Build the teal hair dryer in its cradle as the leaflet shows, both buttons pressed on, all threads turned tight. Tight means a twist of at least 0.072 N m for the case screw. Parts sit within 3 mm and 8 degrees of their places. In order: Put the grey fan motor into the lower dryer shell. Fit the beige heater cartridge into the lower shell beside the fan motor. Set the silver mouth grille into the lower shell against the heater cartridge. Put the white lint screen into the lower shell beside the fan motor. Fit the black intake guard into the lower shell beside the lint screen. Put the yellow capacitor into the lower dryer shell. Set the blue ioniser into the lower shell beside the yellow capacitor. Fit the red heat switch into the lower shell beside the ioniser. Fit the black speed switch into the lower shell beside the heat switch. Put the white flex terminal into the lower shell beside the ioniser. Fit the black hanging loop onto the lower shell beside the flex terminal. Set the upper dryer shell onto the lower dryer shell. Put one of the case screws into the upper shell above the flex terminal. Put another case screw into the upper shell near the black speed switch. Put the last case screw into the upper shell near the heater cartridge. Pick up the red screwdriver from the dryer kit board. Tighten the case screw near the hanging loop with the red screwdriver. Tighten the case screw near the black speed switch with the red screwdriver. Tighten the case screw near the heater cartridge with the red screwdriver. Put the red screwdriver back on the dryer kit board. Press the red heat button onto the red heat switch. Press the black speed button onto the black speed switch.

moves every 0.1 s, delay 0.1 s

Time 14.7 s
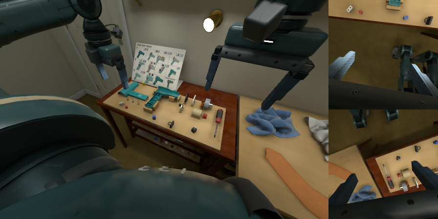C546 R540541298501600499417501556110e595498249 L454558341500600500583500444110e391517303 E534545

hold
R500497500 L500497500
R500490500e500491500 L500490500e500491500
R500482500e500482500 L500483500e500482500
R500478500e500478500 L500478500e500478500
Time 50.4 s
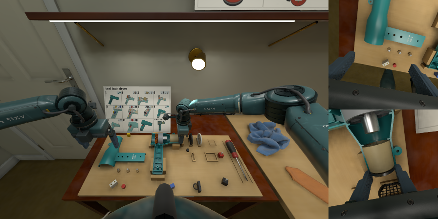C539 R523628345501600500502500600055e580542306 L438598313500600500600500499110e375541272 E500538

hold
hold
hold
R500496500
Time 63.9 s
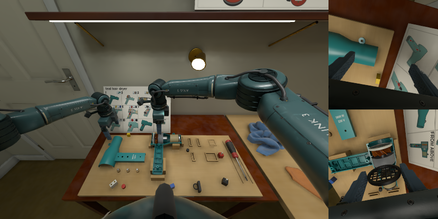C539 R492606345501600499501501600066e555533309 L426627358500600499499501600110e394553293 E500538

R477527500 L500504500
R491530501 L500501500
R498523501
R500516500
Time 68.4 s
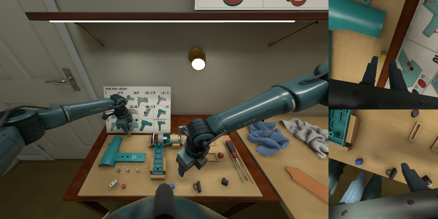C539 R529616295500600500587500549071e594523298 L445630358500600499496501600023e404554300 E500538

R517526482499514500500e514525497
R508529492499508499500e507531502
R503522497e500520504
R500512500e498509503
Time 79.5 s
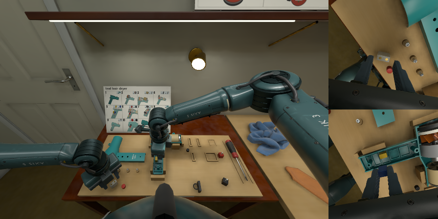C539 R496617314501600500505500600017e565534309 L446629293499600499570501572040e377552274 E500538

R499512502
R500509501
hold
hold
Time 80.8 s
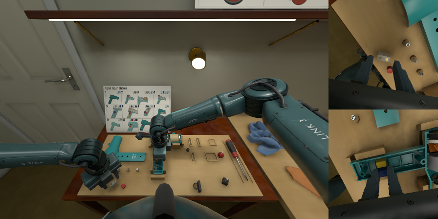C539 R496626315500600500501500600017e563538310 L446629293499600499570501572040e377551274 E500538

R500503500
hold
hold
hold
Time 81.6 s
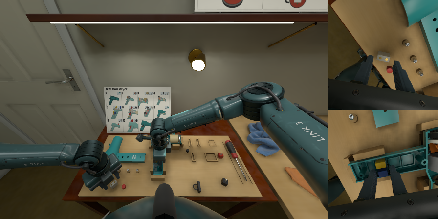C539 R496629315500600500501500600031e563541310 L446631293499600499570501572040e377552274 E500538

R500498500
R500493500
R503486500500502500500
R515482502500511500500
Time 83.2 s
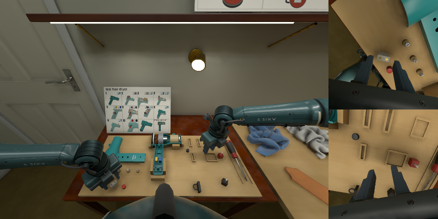C539 R559620322500600499594500533032e615534283 L446631293499600499570501572040e377552274 E500538

R546504506500526499500e519501477
R533508504500519499500
R519512502500511500500
R508513501500505500500e502511498
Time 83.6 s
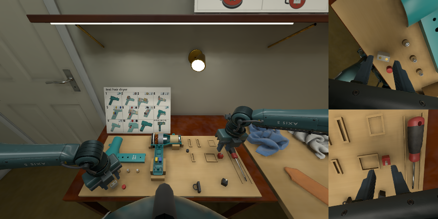C539 R573624324500600499600500504032e621536276 L446631293499600499570501572040e377552274 E500538

R502511500e500511501
R500507500e500507500
hold
hold
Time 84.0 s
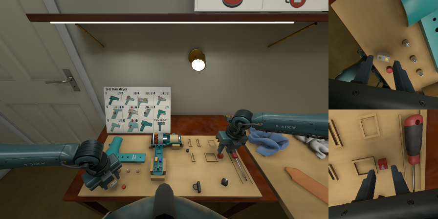C539 R574626324500600499600500503032e621537276 L446630293499600499570501572040e377551274 E500538

hold
R500507500500501500500
R500514500500502500500
R500517500
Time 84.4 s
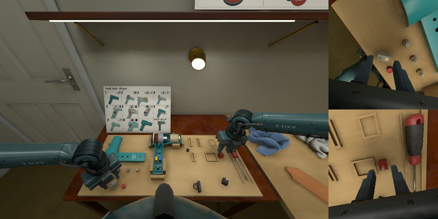C539 R574629324500600499600500501032e620539276 L446629293499600499570501572040e377552274 E500538

R500516500
R500513501
R500509500
R500504500
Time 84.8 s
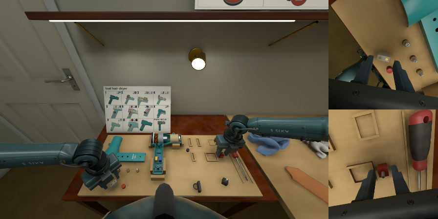C539 R574634324500600499600500501032e619541278 L446629293499600499570501572040e377552274 E500538

R500501500
hold
hold
R500500500500500500468
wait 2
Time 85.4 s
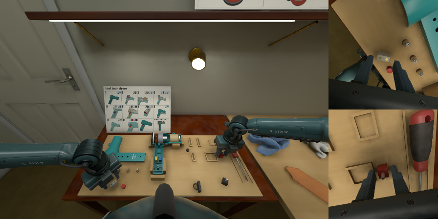C539 R574635324500600499600500501027e619541278 L446629293499600499570501572040e377552274 E500538

hold
hold
hold
R500497500
R500490500
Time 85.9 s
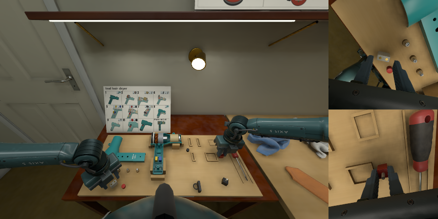C539 R574634324500600499600500501019e619541278 L446629293499600499570501572040e377552274 E500538

R500479500
R500467500
R490463499
R474468499e492484509
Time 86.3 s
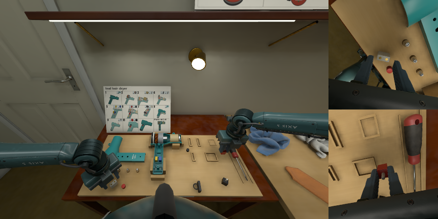C539 R572622324500600500600500501019e621537275 L446629293499600499570501572040e377552274 E500538

R460479498
R451490498
R447497498500501500500
R446499498
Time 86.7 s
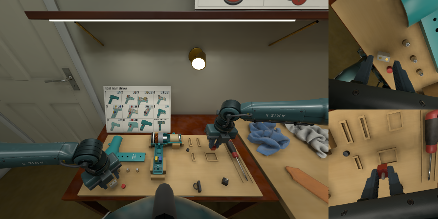C539 R552616323501600500600499500019e611533287 L446629293499600499570501572040e377551274 E500538

R446499498e463498531
R446499498e460497529
R446499498
R447499498
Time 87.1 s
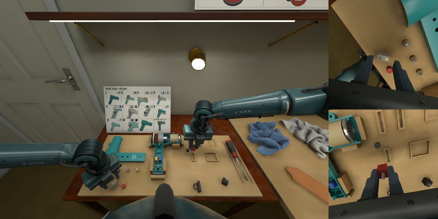C539 R532616323501600500600499500019e599532297 L446629293499600499570501572040e377552274 E500538

R447499498
R447499498500501501500
R448499498
R451501498
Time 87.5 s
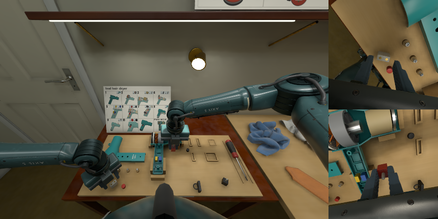C539 R508615322501600500600499499019e579534306 L446629293499600499570501572040e377552274 E500538

R461504498500500500500e463502506
R477508499e477503503
R490511500
R497512500
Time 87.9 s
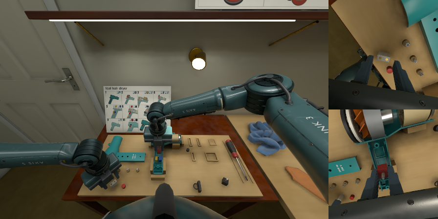C539 R494618321501600500600499499019e563537309 L446629293499600499570501572040e377552274 E500538

R499510500
hold
hold
R501500500
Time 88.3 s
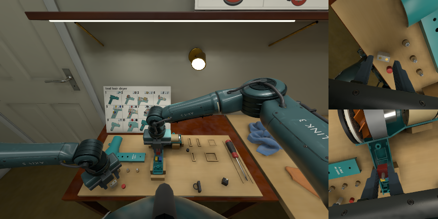C539 R493621321501600500600499499019e562538310 L446629293499600499570501572040e377552274 E500538

hold
hold
R500506500
R500511500
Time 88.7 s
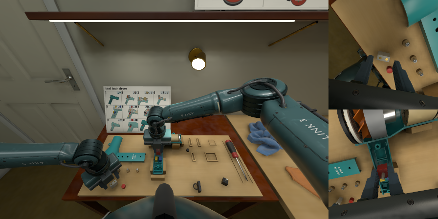C539 R494621321501600500600499499019e562538310 L446629293499600499570501572040e377552274 E500538

R500512500
R500510500
R500509499
R500507500
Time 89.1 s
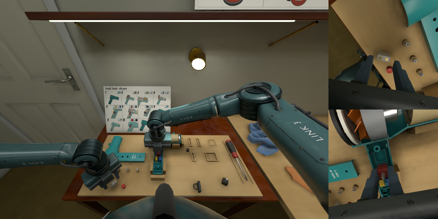C539 R494627321501600500600499499019e561542310 L446629293499600499570501572040e377552274 E500538

R500504500
hold
hold
R501501500500500500513
hold
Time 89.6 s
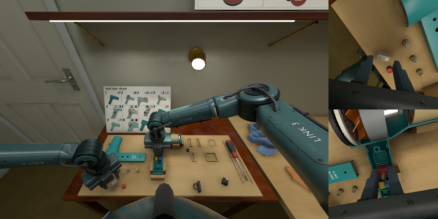C539 R494627321501600500600499499019e561542310 L446629293499600499570501572040e377552274 E500538

hold
hold
R500496500
R500490500
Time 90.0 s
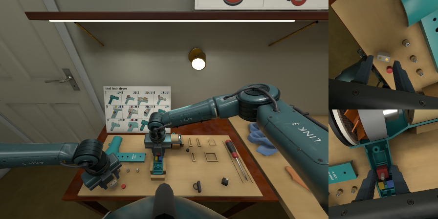C539 R494627321501600500600499499032e562542310 L446629293499600499570501572040e377552274 E500538

R502481500
R505472498500502500500
R516473493500504500500
R532484488500507500500
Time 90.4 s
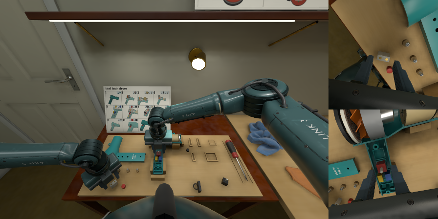C539 R496618321501600500600499497032e567535309 L446629293499600499570501572040e377552274 E500538

R543494484500509500500
R546499483499509500500
R546501482499509500500e542493485
R546502483500509500500
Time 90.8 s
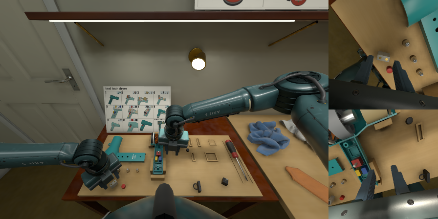C539 R512615314500600500599500486032e581533305 L446629293499600499570501572040e377552274 E500538

R546502483500509499500
R546502483499509499500
R546501483499509500500
R547501483500509500500e541499466
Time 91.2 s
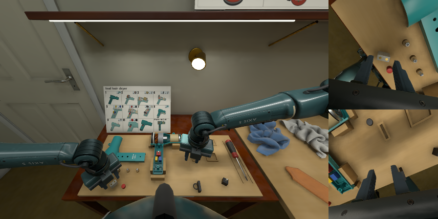C539 R534616306500600500596500471032e605531292 L446629293499600499570501572040e377552274 E500538

R547501483500509499500
R546502482500509499500
R544505483499508500500e539516451
R542509485499508500500e532520451
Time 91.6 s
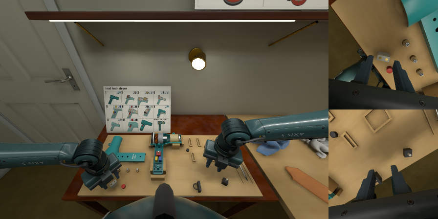C539 R552616299500600500591500459032e619532278 L446629293499600499570501572040e377552274 E500538

R532514488500507499500e522519462
R516516494500504499500e509514483
R506516498500502499500
R502513500
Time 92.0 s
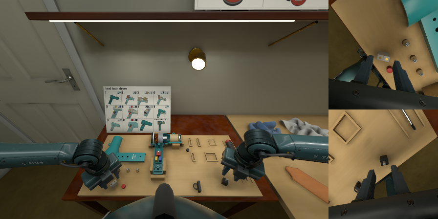C539 R565621294500600500587500451032e628540262 L446629293499600499570501572040e377552274 E500538

R500509500
hold
hold
hold
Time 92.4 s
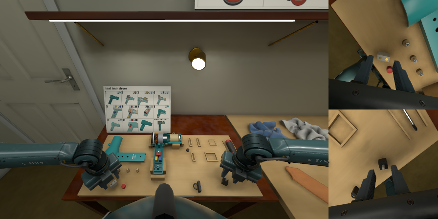C539 R566625293501600500587499450032e628541263 L446629293499600499570501572040e377552274 E500538

R500507500
R500514500500499500500
R500517499
R500516500
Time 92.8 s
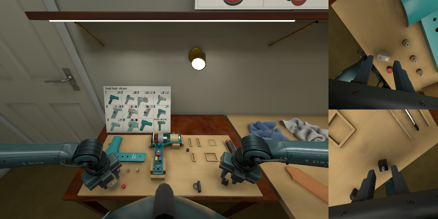C539 R566628293501600500587499450032e627542264 L446629293499600499570501572040e377552274 E500538

R500513500
R500510499
R500505500
hold
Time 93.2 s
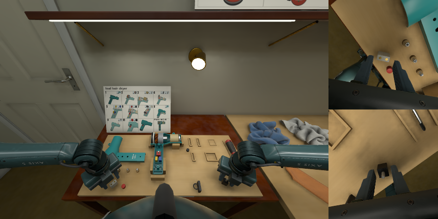C539 R566634293500600500587499451032e626545266 L446629293499600499570501572040e377552274 E500538

hold
hold
R500500500500500500468
hold
hold
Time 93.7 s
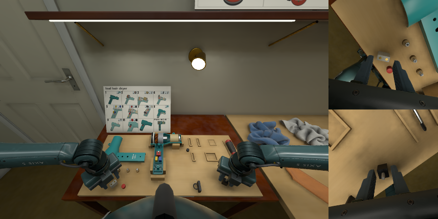C539 R566635293500600500587499451027e626545266 L446629293499600499570501572040e377552274 E500538

hold
hold
hold
R500497500
R500491500
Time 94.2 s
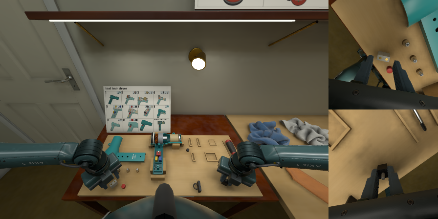C539 R566635293501600500587499451019e626545266 L446629293499600499570501572040e377552274 E500538

R500481500
R500470500
R498460501
R495454502499498500500
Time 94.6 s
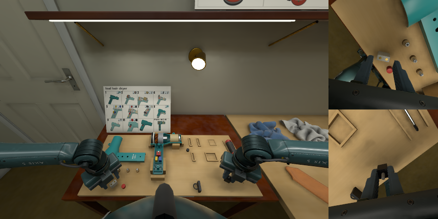C539 R566624293500600500587500451019e628542263 L446629293499600499570501572040e377552274 E500538

R484461507499495500500
R468477515500493500500
R456490521500491500500e470488552
R452497522500491500500e462490554
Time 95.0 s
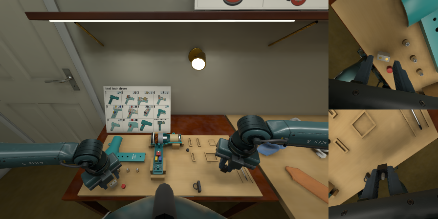C539 R553610299501600499592499460019e621536275 L446629292499600499570501572040e377551274 E500538

R452499522500491500500e460494548
R452500522500491501500e457498542
R453500522500491501500e459500535
R453500522500492501500e456502531
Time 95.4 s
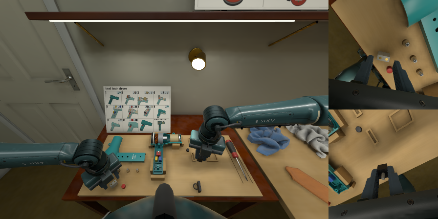C539 R535610308501600499596499471019e607534291 L446629293499600499570501572040e377552274 E500538

R453500522501492501500e455503527
R453500522501491501500e454501523
R453500522500491500500e455502519
R453499522500491500500
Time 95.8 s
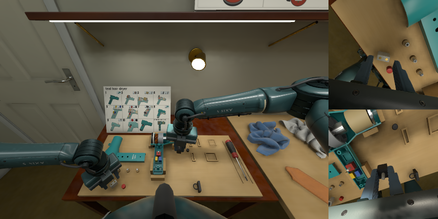C539 R512610319501600499599499486019e582535305 L446629292499600499570501572040e377552274 E500538

R455503521501491500500
R460510519501492501500
R471515514501494501500
R486517507501496501500
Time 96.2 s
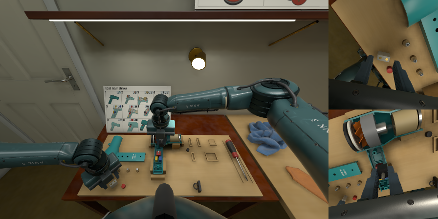C539 R494613327501600499600499497019e565539309 L446629293499600499570501572040e377551274 E500538

R497516503
R501514501
R501509500500500500500
R501504500
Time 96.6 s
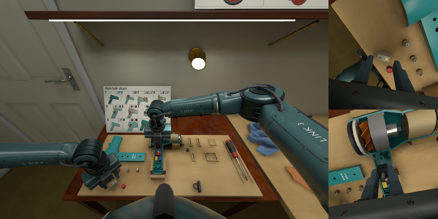C539 R494619328500600500600500499019e563543310 L446629293499600499570501572040e377551274 E500538

hold
hold
R500505500
R500509500
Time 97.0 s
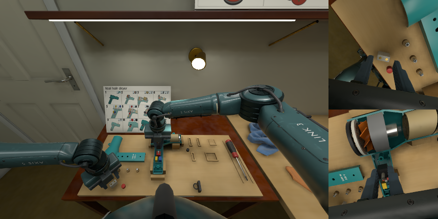C539 R494620328500600500600500499019e563543310 L446629293499600499570501572040e377551274 E500538

R500512500
R500512500
R500510500
R500507500
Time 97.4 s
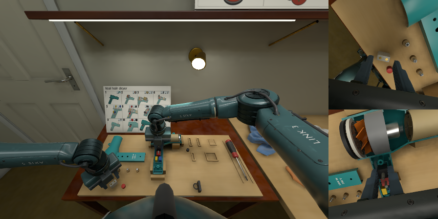C539 R494625328500600500600500499019e563545310 L446629293499600499570501572040e377551274 E500538

R500505500
R500505500
hold
hold
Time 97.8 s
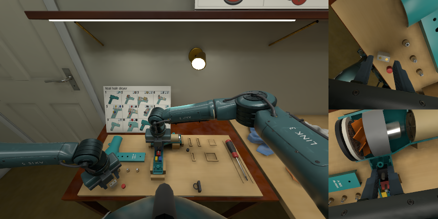C539 R494627328500600500600500499019e562547310 L446629293499600499570501572040e377551274 E500538

L500508501
L500514501
L500514500
L500510500
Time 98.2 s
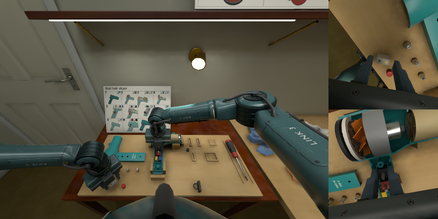C539 R494627328500600500600500499019e562547309 L446633293499600499570501572040e377553274 E500538

L500506500
hold
hold
hold
R500501500500500500510 L500499500500500500460
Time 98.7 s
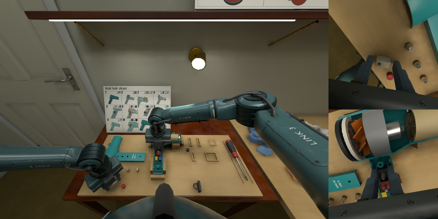C539 R494627328500600500600500499019e562547310 L446635293499600499570501572040e378554275 E500538

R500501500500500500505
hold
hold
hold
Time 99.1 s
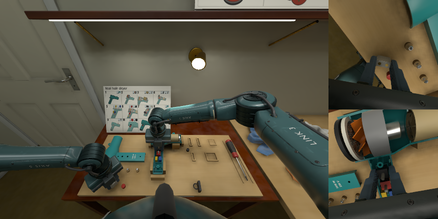C539 R494627328500600500600500499024e562547309 L446635293499600499570501572027e378554275 E500538

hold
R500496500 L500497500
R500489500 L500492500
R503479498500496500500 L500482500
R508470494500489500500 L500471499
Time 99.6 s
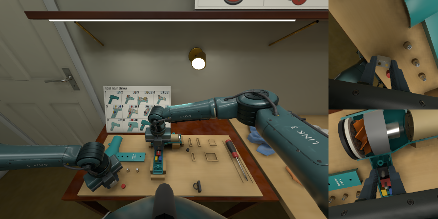C539 R494624328500600500600500500024e563546309 L446632293499600499570501572027e377553274 E500538

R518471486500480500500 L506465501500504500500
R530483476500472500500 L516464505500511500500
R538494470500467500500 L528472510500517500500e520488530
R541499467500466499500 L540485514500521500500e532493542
